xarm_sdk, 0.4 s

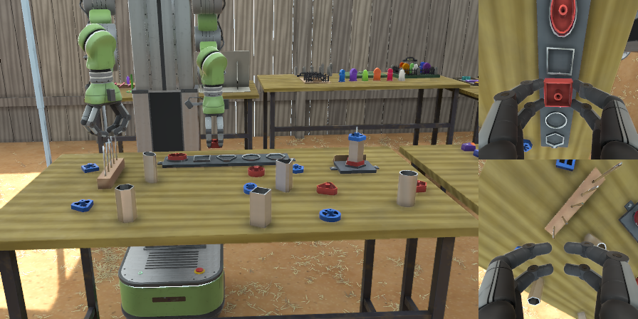R 638 -71 153, 0 0 -100, -68 73 1, 16, tips 18 -16 131, 18 16 130, -18 16 130, -18 -16 131. L 437 220 76, 0 0 -100, -100 -3 0, 39, tips 18 27 146, 18 -28 146, -18 -28 146, -18 27 146. Base. Camera 1885 261 478, -95 2 -31, 3 100 -2
right.set_servo_cartesian([637.8, -71.2, 152.8, 179.7, 0.0, -137.2])
right.set_gripper_position(108)
right.move_thumb(18.2, -16.0, 130.9)
right.move_index(18.4, 16.0, 130.4)
right.move_middle(-18.4, 15.9, 130.4)
right.move_ring(-18.4, -15.6, 130.7)
left.set_servo_cartesian([436.9, 219.9, 75.9, -179.8, 0.2, -88.1])
left.set_gripper_position(262)
left.move_thumb(18.4, 27.2, 145.9)
left.move_index(18.4, -27.7, 146.3)
left.move_middle(-18.4, -27.6, 146.3)
left.move_ring(-18.4, 27.3, 146.1)
base.move(0.0, 0.0, 0.0)

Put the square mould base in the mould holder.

right.set_servo_cartesian([647.8, -79.6, 141.6, 179.9, 0.4, -139.5])
right.set_gripper_position(106)
right.move_thumb(18.2, -16.7, 130.6)
right.move_index(18.4, 16.3, 130.6)
right.move_middle(-18.4, 16.2, 130.5)
right.move_ring(-18.4, -15.0, 130.5)
left.set_servo_cartesian([435.9, 178.9, 61.9, -179.8, -0.2, -89.8])
left.set_gripper_position(161)
left.move_thumb(18.4, 5.4, 137.6)
left.move_index(18.4, 5.7, 132.6)
left.move_middle(-18.4, 5.7, 132.5)
left.move_ring(-18.4, -5.6, 132.6)
base.move(0.0, -0.1, 0.0)
